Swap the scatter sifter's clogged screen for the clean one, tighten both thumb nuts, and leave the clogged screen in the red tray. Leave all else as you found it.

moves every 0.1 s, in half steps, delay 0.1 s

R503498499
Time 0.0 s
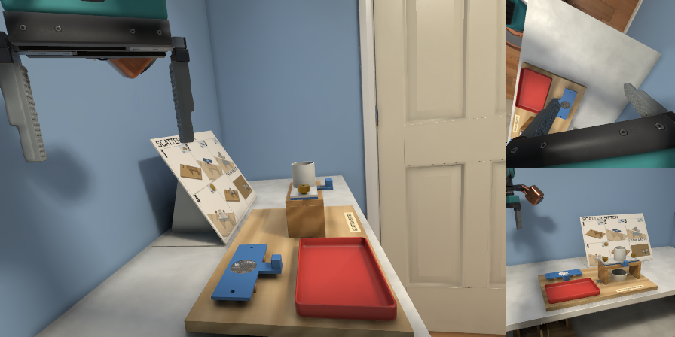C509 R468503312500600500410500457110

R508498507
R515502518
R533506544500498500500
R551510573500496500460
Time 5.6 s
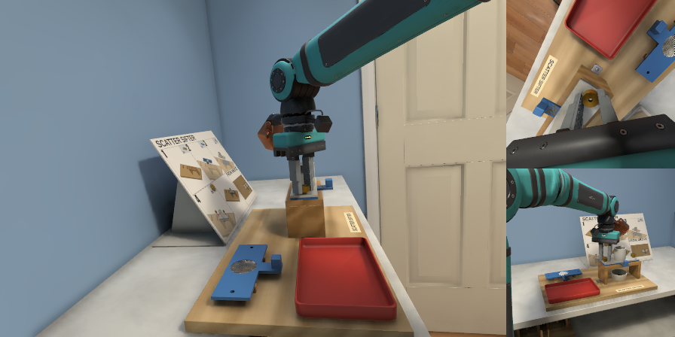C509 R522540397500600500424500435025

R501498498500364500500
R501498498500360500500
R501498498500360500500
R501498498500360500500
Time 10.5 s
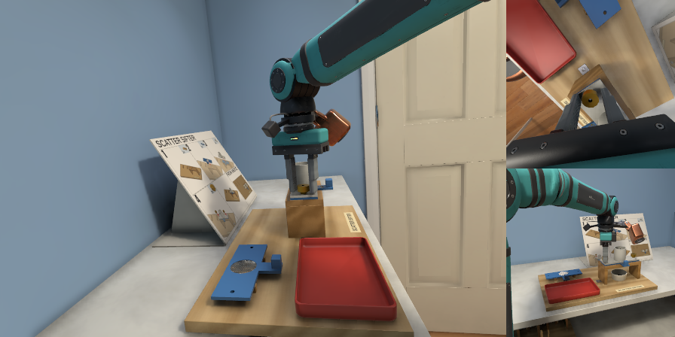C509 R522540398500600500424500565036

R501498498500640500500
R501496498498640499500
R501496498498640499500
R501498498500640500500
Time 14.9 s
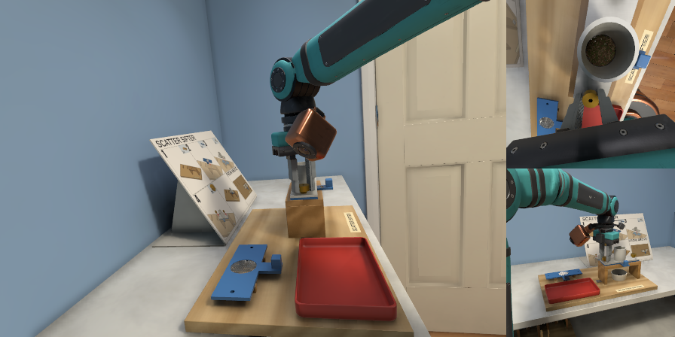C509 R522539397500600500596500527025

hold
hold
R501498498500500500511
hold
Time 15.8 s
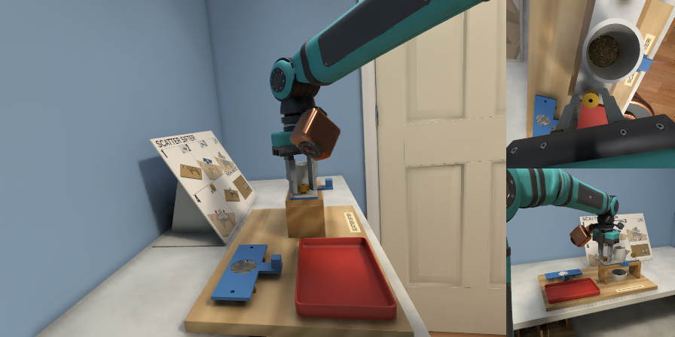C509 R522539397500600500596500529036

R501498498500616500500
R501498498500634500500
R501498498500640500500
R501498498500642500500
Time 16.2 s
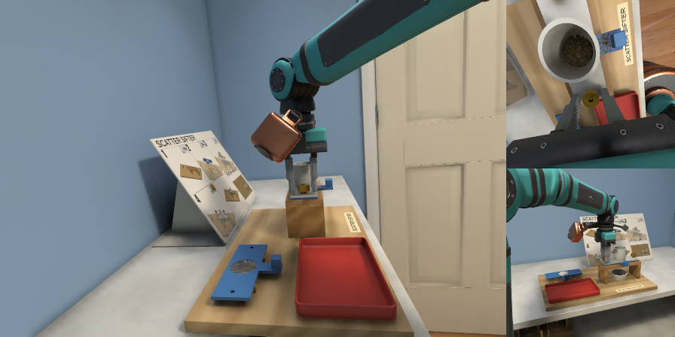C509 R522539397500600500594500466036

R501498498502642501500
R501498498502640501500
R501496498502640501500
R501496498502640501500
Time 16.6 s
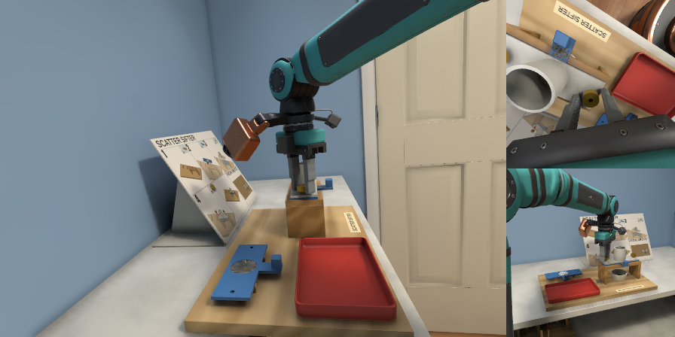C509 R522539397500600500539500408036

R501498498500642500500
R501498498500642500500
R501498498500642500500
R501498498503640499500
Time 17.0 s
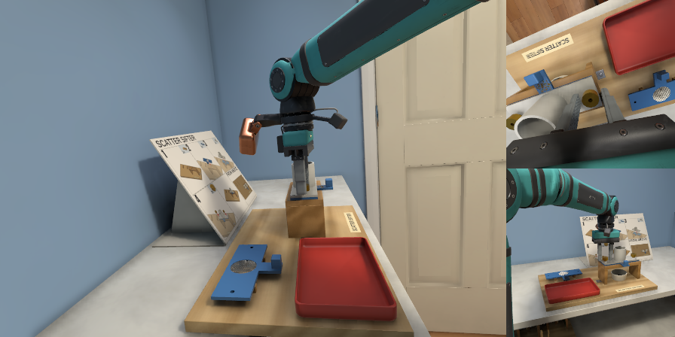C509 R522539397500600499459499409036

R501498498503640499500
R501498498503640499500
R501498498500642500500
R501496498500642500500
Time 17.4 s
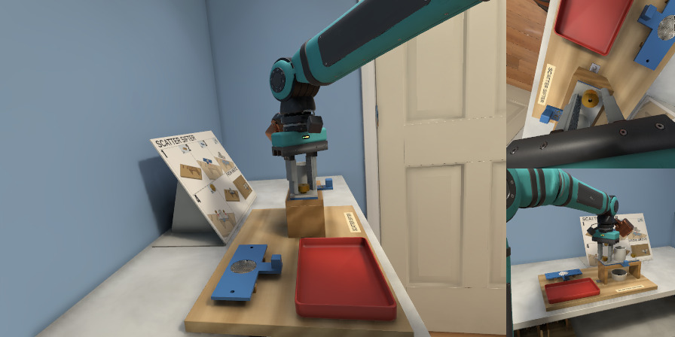C509 R522539397500600500405500468036

R501496498500640500500
R501498498501640498500
R501498498501640498500
R501498498500642500500
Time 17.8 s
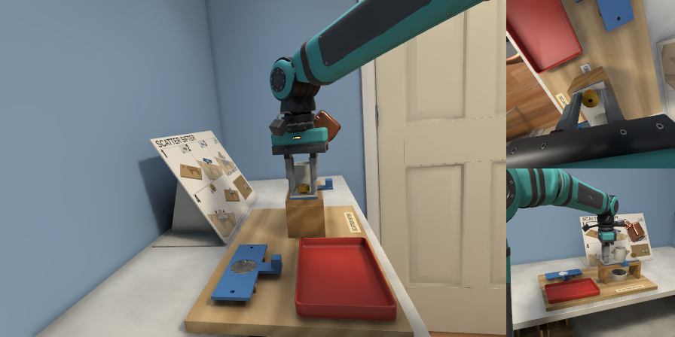C509 R522539397500600500412500547036

R501498498500642500500
R503498499498642499500
R501498498498640499500
R501498498498640499500
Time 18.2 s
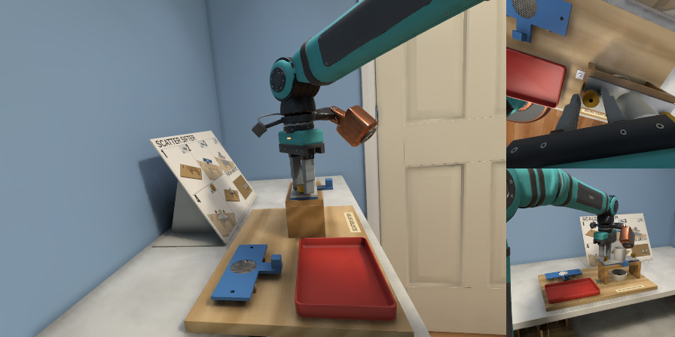C509 R522539397500600500475500597036

R501498498500640500500
R501498498500640500500
R501498498500608500500
R501498498499564502500
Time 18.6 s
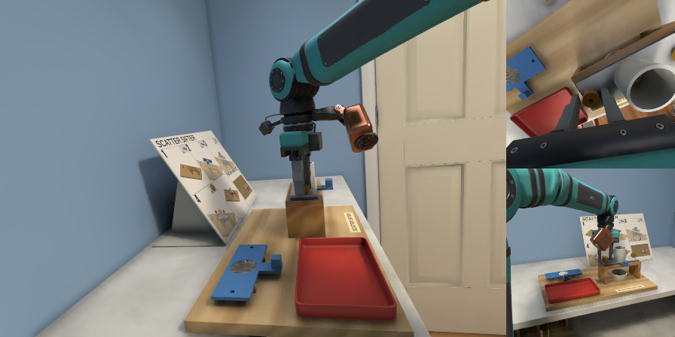C509 R522539397500600500553500585036

hold
R503496499499506502479
R501496498500500500500
hold
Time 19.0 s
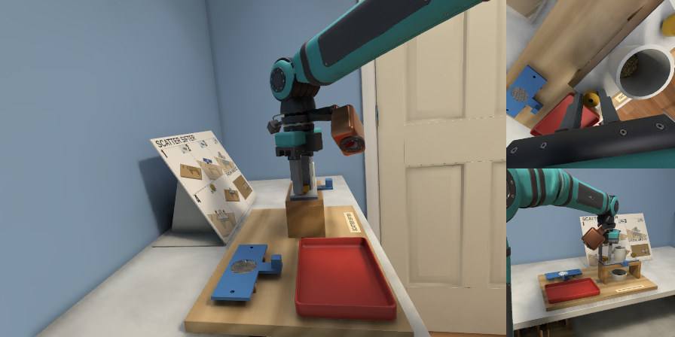C509 R522539397500600500568500573026

hold
R501498498500498500500
R501496498500466500500
R501496498500422500500
R501496498500384500500
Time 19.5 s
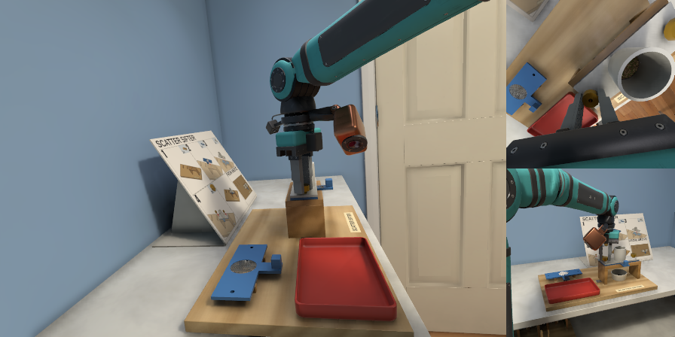C509 R522539397500600500561500579025

R501496498500366500500
R501496498500362500500
R501496498500360500500
R501496498500360500500
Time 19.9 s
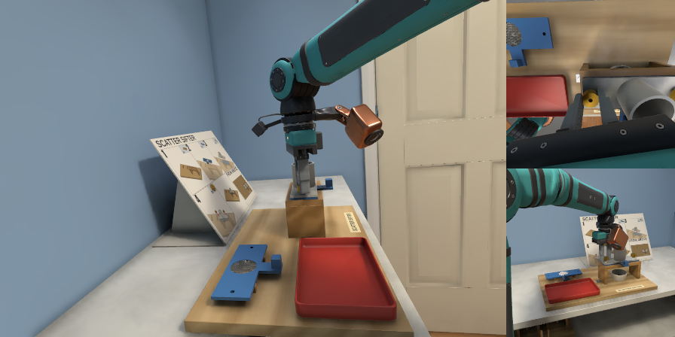C509 R522539397500600500489500599025

R501496498500358500500
R501496498500358500500
R501496498500358500500
R501496498500360500500
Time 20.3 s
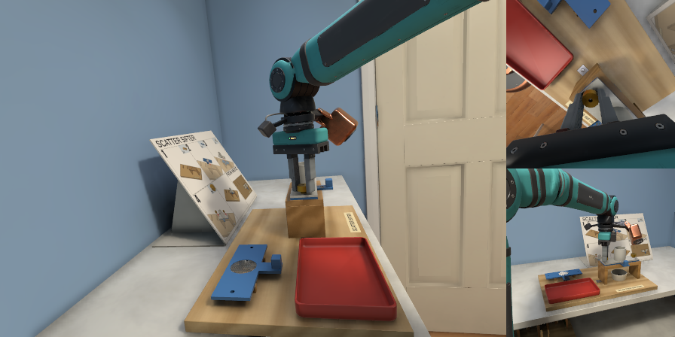C509 R522539397500600500420500560025

R501496498500360500500
R501496498500360500500
R501496498500358500500
R501496498500358500500
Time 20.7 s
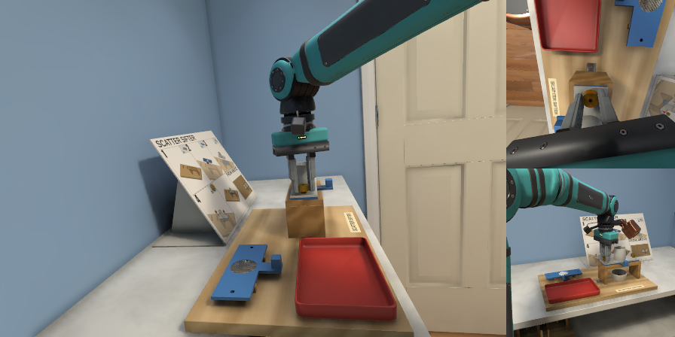C509 R522539397500600500402500482025

R501496498500358500500
R501496498500360500500
R501496498500360500500
R501496498500360500500
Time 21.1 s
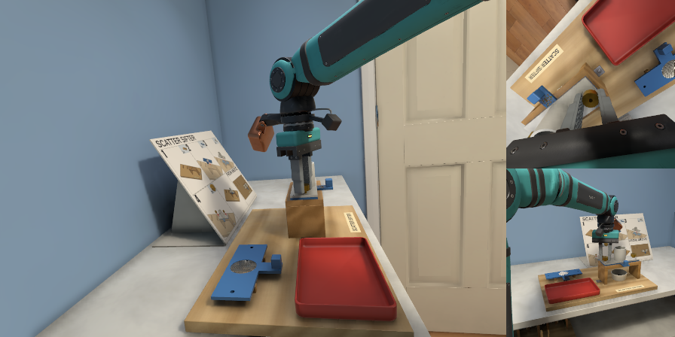C509 R522539397500600500446500416025

R501496498500358500500
R501496498500358500500
R501496498500358500500
R501496498500360500500
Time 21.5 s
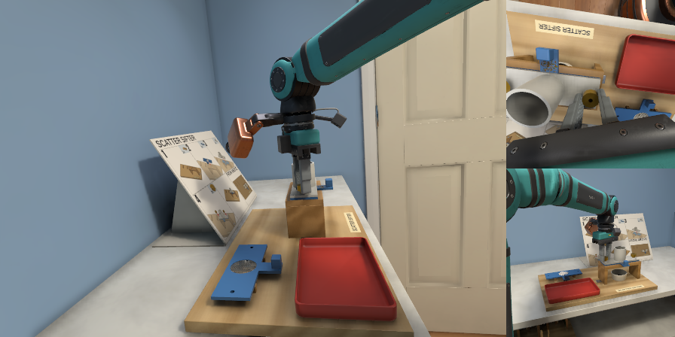C509 R522539397500600500525500403025

R501496498500360500500
R501496498500360500500
R501496498500358500500
R501496498500358500500
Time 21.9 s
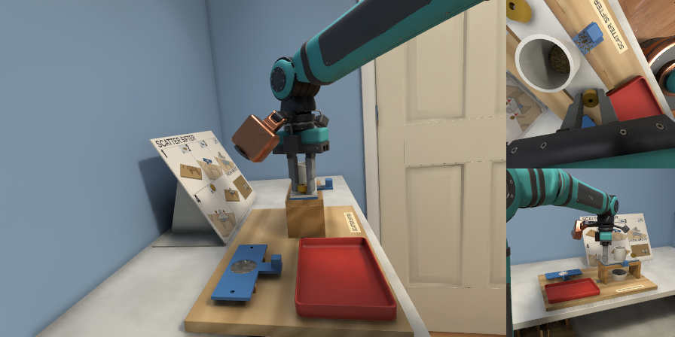C509 R522539397500600500588500453025

R501496498500360500500
R501496498500392500500
R501496498500436500500
hold
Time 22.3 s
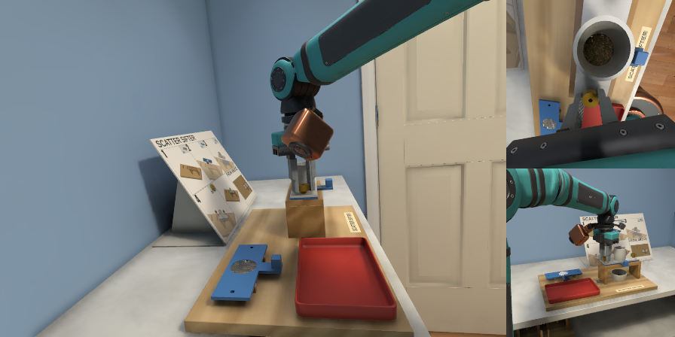C509 R522539397500600500597500524025

hold
hold
hold
R501496498500500500511
hold
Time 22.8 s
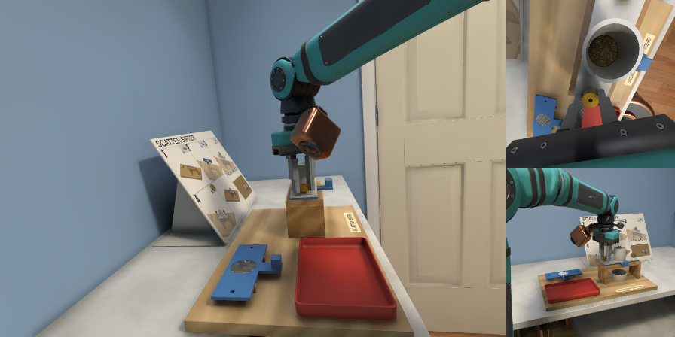C509 R522539397500600500595500530025

hold
hold
R501498498500514500500
R501498498500556500500
R501498498500598500500
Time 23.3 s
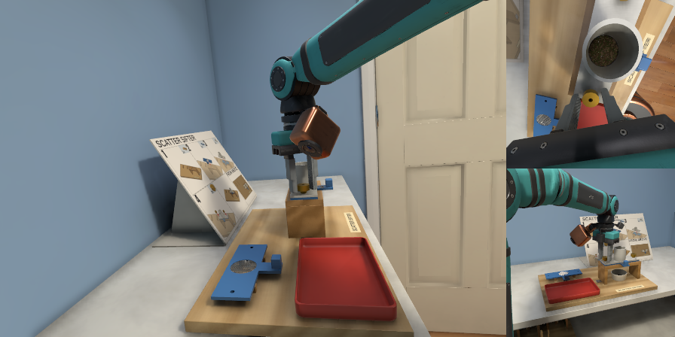C509 R522539397500600500596500528036

R501498498500628500500
R501498498500638500500
R501498498500640500500
R501498498500640500500
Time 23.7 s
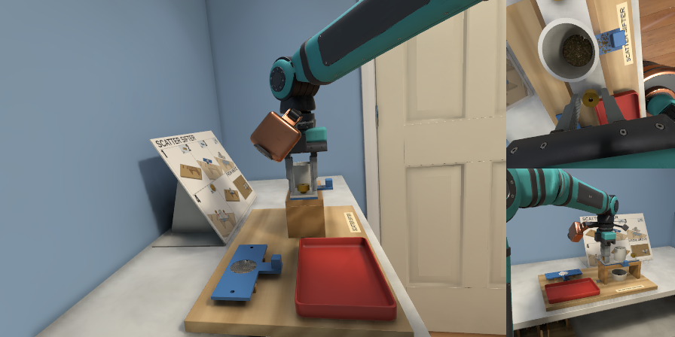C509 R522539397500600500594500466036

R501498498502640501500
R501498498502642501500
R503498499502642501500
R503498499500642500500
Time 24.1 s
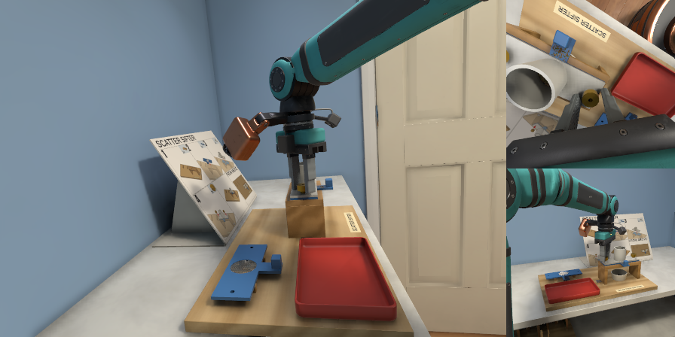C509 R522539397500600500539500408036

R500498500500640500500
R500498500500640500500
R501498498503640499500
R501496498503642499500
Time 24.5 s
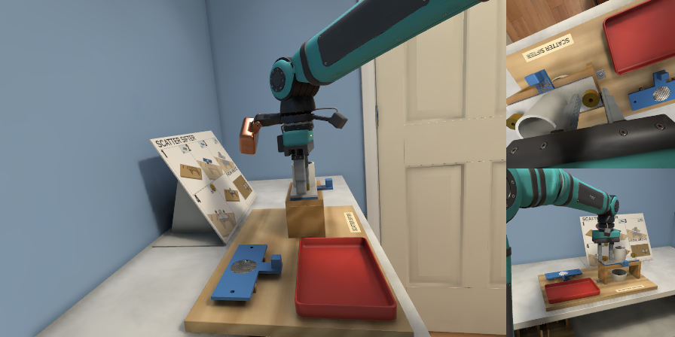C509 R522539398500600499459499409036

R501496498501642498500
R501498498500642500500
R501498498500640500500
R501498498501640498500
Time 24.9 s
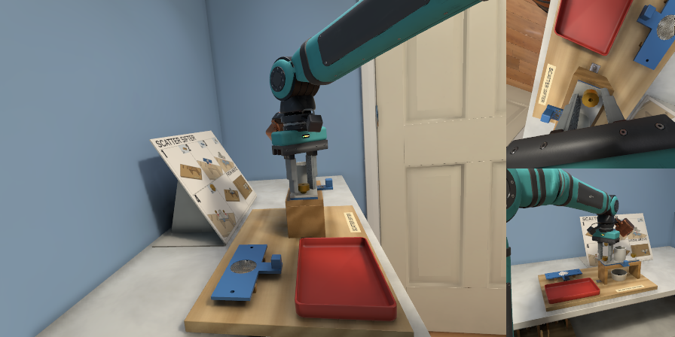C509 R522539398500600500405500468036

R501498498501640498500
R501498498501640498500
R501498498500642500500
R501496498500642500500
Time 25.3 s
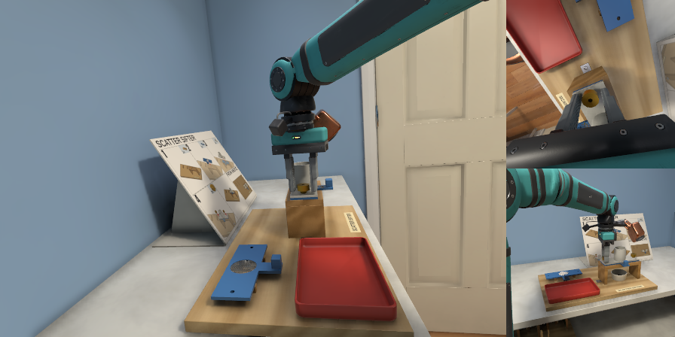C509 R522539398500600500412500547036

R501498498500642500500
R501498498498640499500
R501498498498640499500
R501498498498640499500
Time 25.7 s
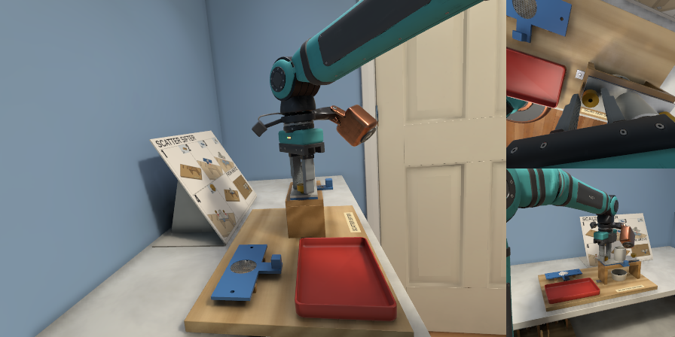C509 R522539397500600500475500597036

R501498498500642500500
R501498498500628500500
R501498498500586500500
hold
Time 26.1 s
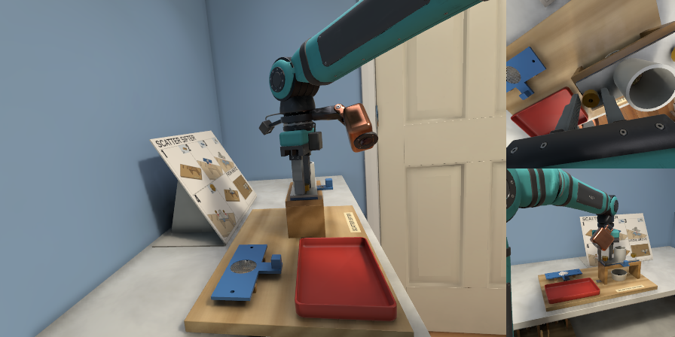C509 R522539397500600500553500585036

hold
R501496498499502502479
hold
R501496498500500500500
